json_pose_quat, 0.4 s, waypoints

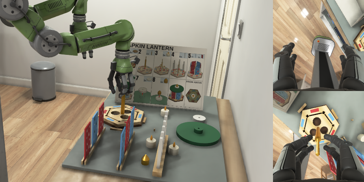R 395 -182 143, 0 0 -100, 22 -98 0, 29, tips 18 -23 146, 18 23 147, -18 22 147, -18 -22 146. L 345 171 221, 0 0 -100, 20 -98 0, 126, tips 18 74 147, 18 -74 147, -18 -74 147, -18 74 147. Base. Camera -198 -1298 657, 48 80 -37, 87 -49 7
{"right": {"position": [0.395, -0.182, 0.143], "rotation": [0.000, 0.994, 0.108, 0.000], "gripper": 0.029, "thumb": [0.018, -0.023, 0.146], "index": [0.018, 0.023, 0.147], "middle": [-0.018, 0.022, 0.147], "ring": [-0.018, -0.022, 0.146]}, "left": {"position": [0.345, 0.171, 0.221], "rotation": [0.000, 0.995, 0.100, 0.000], "gripper": 0.126, "thumb": [0.018, 0.074, 0.147], "index": [0.018, -0.074, 0.147], "middle": [-0.018, -0.074, 0.147], "ring": [-0.018, 0.074, 0.147]}, "base": [0.000, 0.000, 0.000]}

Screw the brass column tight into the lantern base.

{"right": {"position": [0.396, -0.183, 0.143], "rotation": [0.000, 0.990, 0.144, 0.000], "gripper": 0.024, "thumb": [0.019, -0.019, 0.146], "index": [0.018, 0.018, 0.147], "middle": [-0.018, 0.017, 0.147], "ring": [-0.018, -0.018, 0.146]}, "left": {"position": [0.346, 0.171, 0.221]}}
